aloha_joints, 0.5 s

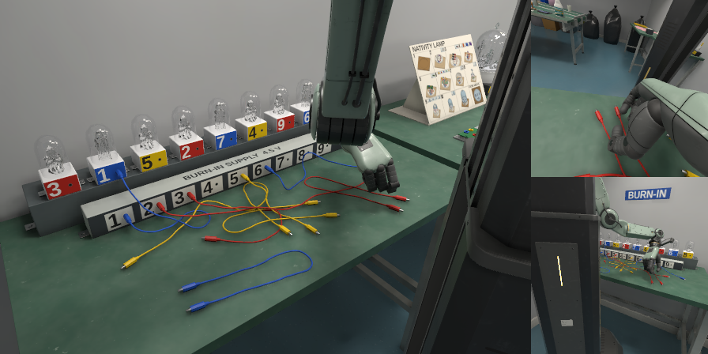R joints 75 18 65 -32 -110 159, 54 -445 44, -28 -23 -93, -63 78 0, 15, tips 22 32 129, 23 81 130, 8 52 90, -13 49 80. Torso joints 792. Base. Camera 9 427 554, 34 -79 -51, -92 -39 0
[1.307, 0.308, 1.142, -0.565, -1.914, 2.783, 0.13, 0.022, 0.032, 0.129, 0.023, 0.081, 0.130, 0.008, 0.052, 0.090, -0.013, 0.049, 0.080, 0.792, 0.000, 0.000, 0.000]

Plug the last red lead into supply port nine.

[1.325, 0.313, 1.129, -0.535, -1.943, 2.836, 0.13, 0.022, 0.033, 0.129, 0.023, 0.081, 0.130, 0.008, 0.052, 0.090, -0.013, 0.049, 0.080, 0.792, 0.000, 0.000, 0.000]
